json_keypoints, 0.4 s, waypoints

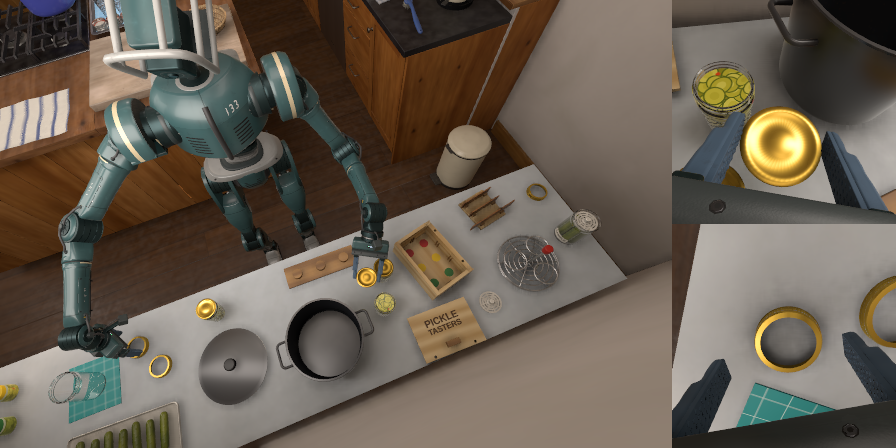R 472 -551 67, -1 0 -100, 82 58 0, 95. L 571 262 138, 67 -40 -62, -50 -86 1, 65. Base. Camera 820 137 1130, -42 9 -90, 35 93 -7
{"right": {"points": [472.9, -550.4, 187.2, 425.2, -583.8, 67.5, 519.2, -517.2, 66.9]}, "left": {"points": [490.4, 309.3, 212.9, 549.6, 224.8, 138.4, 592.6, 298.5, 137.7]}, "base": [0.0, 0.0, 0.000]}

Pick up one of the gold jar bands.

{"right": {"points": [479.4, -554.5, 147.3, 431.6, -587.9, 27.6, 525.6, -521.3, 27.0]}, "left": {"points": [544.6, 325.0, 210.1, 604.7, 242.7, 134.8, 645.7, 313.0, 134.6]}, "base": [0.0, -0.1, 0.000]}
